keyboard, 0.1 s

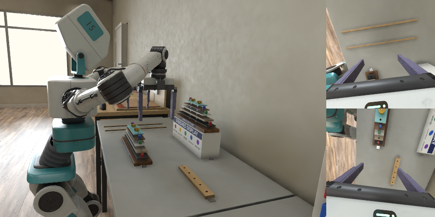R -18 220 905, 0 100 0, 95 0 33, 128. L -164 299 1510, 0 100 0, 94 0 33, 128. Base. Camera 477, 1 20 98, 100 -4 0

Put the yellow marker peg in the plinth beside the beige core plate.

R> r2
